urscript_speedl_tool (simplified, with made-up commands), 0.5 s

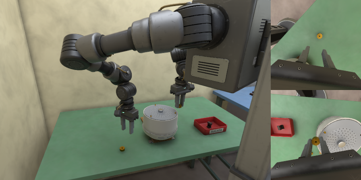R 242 395 823, 0 100 1, -85 1 -52, 25. L -43 478 711, 0 100 0, -77 0 64, 42. Base. Camera 596, 0 35 94, 100 0 0

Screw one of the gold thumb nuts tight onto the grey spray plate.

right: speedl(in_tool([0.013, 0.056, 0.007, -0.01, 0.00, -0.57]), a=5)
right: rq_move(255)
left: speedl(in_tool([0.049, 0.019, 0.135, 0.01, 0.01, -0.74]), a=5)
left: rq_move(157)
set_base([0.000, 0.000, 0.000])
